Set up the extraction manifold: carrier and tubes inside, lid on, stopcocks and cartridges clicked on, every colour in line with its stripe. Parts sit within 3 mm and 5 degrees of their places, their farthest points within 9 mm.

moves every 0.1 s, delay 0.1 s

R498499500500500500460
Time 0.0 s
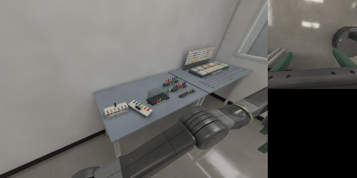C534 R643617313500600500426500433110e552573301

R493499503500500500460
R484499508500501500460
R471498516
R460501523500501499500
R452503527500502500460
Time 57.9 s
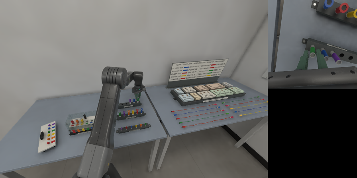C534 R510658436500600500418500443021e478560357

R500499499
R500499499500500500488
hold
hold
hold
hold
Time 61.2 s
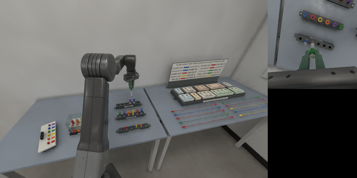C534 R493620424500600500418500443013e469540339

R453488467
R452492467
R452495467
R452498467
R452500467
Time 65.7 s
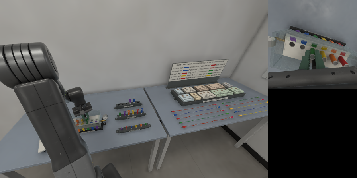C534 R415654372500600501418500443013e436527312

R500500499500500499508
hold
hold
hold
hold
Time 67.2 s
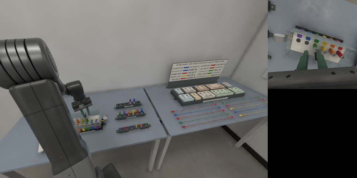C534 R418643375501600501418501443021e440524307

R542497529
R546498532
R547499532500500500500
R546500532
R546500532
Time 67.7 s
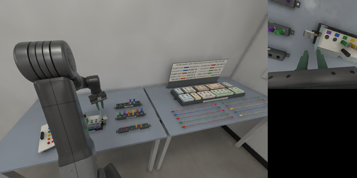C534 R440642390500600500418500443021e447527316

R546500532
R547501532
R546502532
R546502532
R546502532
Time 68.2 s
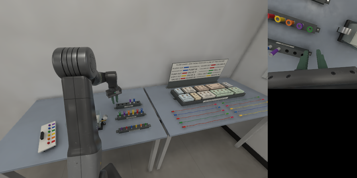C534 R465643408500600500418500443021e455533329

R546503532
R546504532
R545506531
R544508530
R541510528
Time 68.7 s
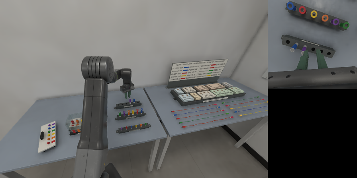C534 R489646426500600500418500443021e466544344

R530511520
R518511512
R507507504
R502502500500500500500
hold
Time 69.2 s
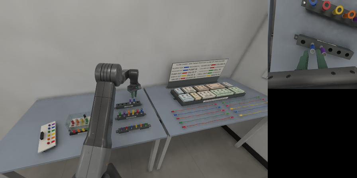C534 R501651434500600500418500443021e473554353

R500499499
R500500499
R500506499
R500513499
R500517499
R500515499
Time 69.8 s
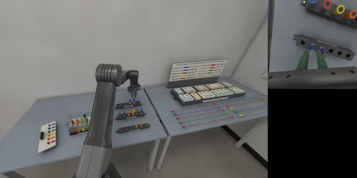C534 R501654434500600500418500443021e473556355

R500509498
hold
hold
R499499499501500500488
hold
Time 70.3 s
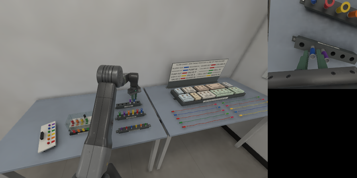C534 R501659434500600500418500443021e474557356

R500498499500500500500
hold
hold
hold
hold
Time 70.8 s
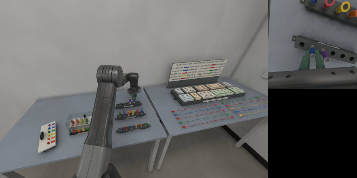C534 R501658434500600500418500443013e473557356

R500500498500500500495
R500500498500500500504
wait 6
R499489499
R499477499
R499460498
R499450497
R493445493
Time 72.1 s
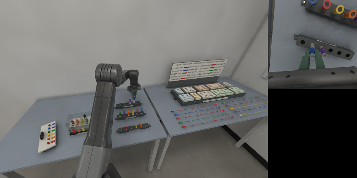C534 R500650434500600500418500443013e473554353

R486447488
R477452481
R469459475
R463468471
R459475468
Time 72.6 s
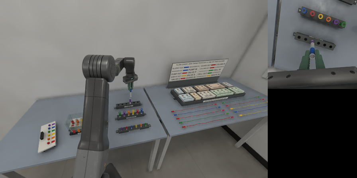C534 R491624427500600500418500443013e468540340

R457483466
R456488465
R455493464
R455496464
R455499464
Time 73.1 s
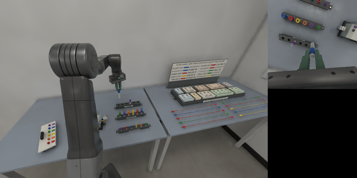C534 R469615409500600500418501443013e459528321

R455501464
R454503464
R454506465
R455508465
R456509465
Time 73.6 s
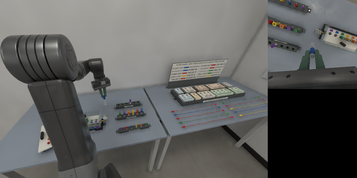C534 R445617391501600500418501443013e452522306

R458510466
R462512470
R472512479
R484514487
R493522494
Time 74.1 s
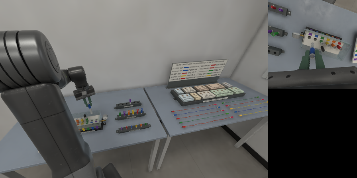C534 R424623375501600500418501443013e448520298

R498530498
R500531499
R501524499
R501513499501500500500
hold
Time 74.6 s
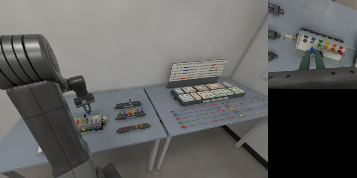C534 R423636374500600500418500443013e444522303

hold
hold
R500501500
R499503500
R500505500
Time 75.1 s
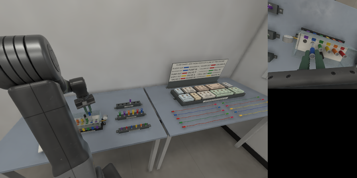C534 R423638374500600501418500443013e444522304

R500507500
R500511500
R500515499
R500520499
R500522499
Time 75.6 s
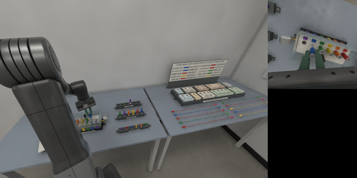C534 R422644374500600501418500443013e442524307

R500520499
R501515499
R501510499
R501506499
R500503499
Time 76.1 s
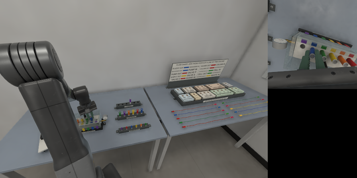C534 R423653374500600500418500443013e439527312

hold
hold
R500500499500500500510
R500500499500500500508
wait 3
R501499499
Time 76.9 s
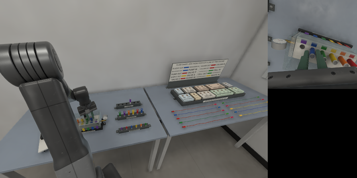C534 R422654374500600500418501443021e439527313

hold
hold
hold
hold
hold
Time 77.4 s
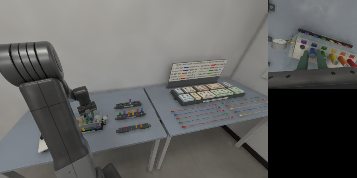C534 R423653374500600500418501443021e439527313

R500490499
R500480499
R501475499
R502477501
R509484508
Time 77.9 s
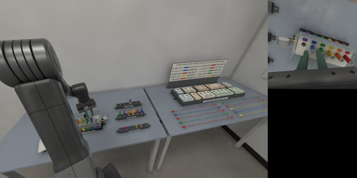C534 R423646374500600501418501443021e441525309

R519492515
R530496524
R538497530
R542498534
R542499535
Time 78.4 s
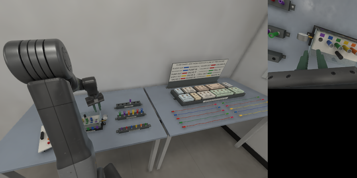C534 R437642386500600500418500443021e446525313

R542500535
R543500534
R543501534
R543502534
R542503535
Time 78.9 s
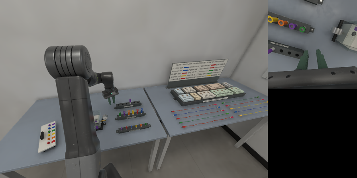C534 R459643405500600500418500443021e453531326

R542503535
R542504534
R542506533
R540509532
R537511530500500500500
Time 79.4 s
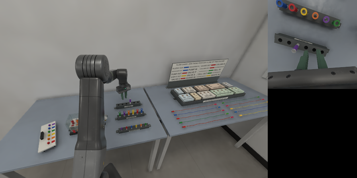C534 R481645424500600500418500443021e462542342

R527512521
R516512512
R506506504
R502501501501500500500
R500499499
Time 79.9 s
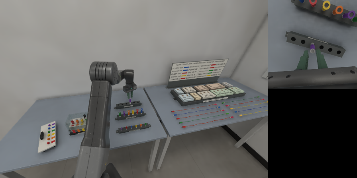C534 R492651432500600500418500443021e469552352

hold
hold
hold
R499499498
hold
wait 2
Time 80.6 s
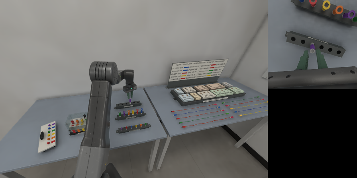C534 R491651432500600500418500443021e469552351

R499505499
R499511499
R500515498
R500513498
R500507498
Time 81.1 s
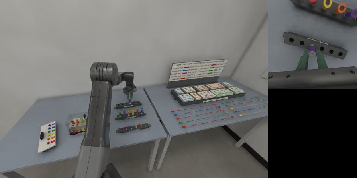C534 R491656432500600500418500443021e469553353

hold
R500499499
R500499499500500500488
hold
hold
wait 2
